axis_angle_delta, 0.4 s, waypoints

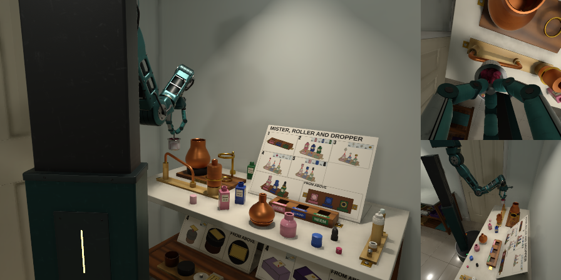R 503 -90 1035, 0 0 -100, -74 -68 0, 8, tips 0 -13 152, 11 6 152, -10 6 152. Base. Camera -758 -288 1251, 98 3 -20, 4 -100 2

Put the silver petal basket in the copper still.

position: 11.1 -8.7 3.9; rotation: -0.01 -0.03 -1.00 29.7; gripper: 0.0; thumb: 0.0 1.1 -0.6; index: -1.6 -0.9 -1.0; middle: 1.6 -0.9 -1.0
base: 0.0 0.0 0.0
